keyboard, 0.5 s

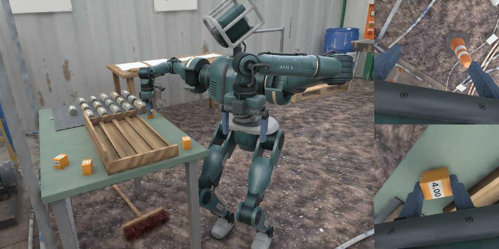R -222 478 1425, 1 100 0, -11 1 -99, 41. L 153 344 775, 0 100 0, 81 0 -59, 110. Base. Camera 507, -2 37 93, 100 5 0

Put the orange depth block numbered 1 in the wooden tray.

R> a1 r38 s4 e1 x10
